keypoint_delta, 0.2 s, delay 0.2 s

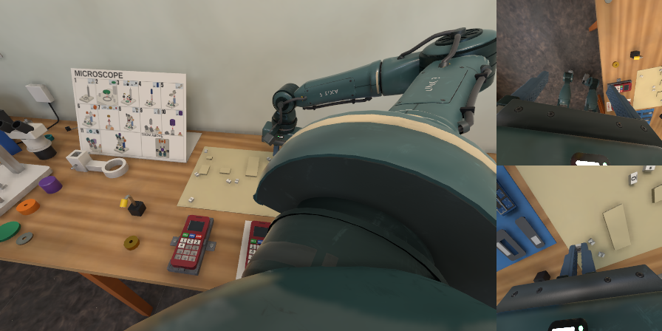R 99 441 499, 0 100 1, -94 0 35, 9. L -423 167 78, 0 100 0, 55 0 84, 110. Base. Head -57 43. Camera 1287, 0 68 73, 100 0 0

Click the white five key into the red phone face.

R427500418491500492510499505 L500500500 B500500500 E500500
